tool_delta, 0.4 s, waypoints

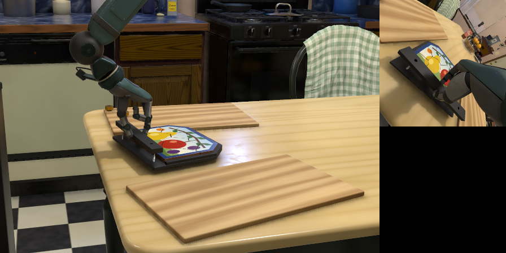R -120 389 1214, 7 99 -14, 88 0 48, 11, tips 17 29 124, 15 66 125, 7 45 62. Base. Camera 1198, 1 29 96, 100 -2 0

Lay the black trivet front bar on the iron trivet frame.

R501500504500502503489t501521493i504478493m500500500 B500500500
